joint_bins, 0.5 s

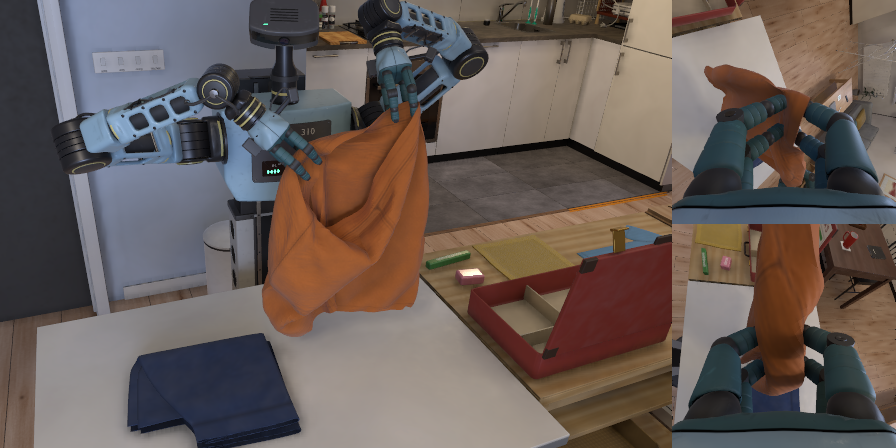R joints 110 58 -73 118 119 -66 65, 412 -58 1238, 25 70 -67, 95 -7 29, 0, tips 19 -10 128, 19 5 127, -19 8 128, -19 -8 128. L joints 153 43 -96 110 -71 93 48, 408 134 1322, 64 0 -77, 73 -32 61, 0, tips 19 9 129, 19 -4 127, -19 -5 128, -19 6 128. Torso joints 696. Base. Camera 1398 -405 1677, -82 34 -47, 36 93 4

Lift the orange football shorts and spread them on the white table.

156 111 138 105 125 85 125 0 128 128 128 128 128 128 128 128 128 128 128 128 130 128 128 132 132 127 156 0 128 128 128 128 128 128 128 128 128 128 128 128 128 128 128 128
